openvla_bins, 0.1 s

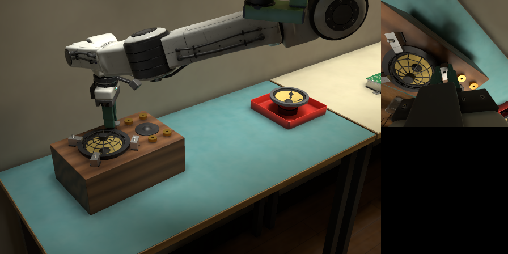R -234 -17 1388, 0 86 52, 9 -51 85, 17. Base. Camera 1650, 0 -86 -51

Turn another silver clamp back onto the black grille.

128 125 126 128 134 132 25 128 128 128
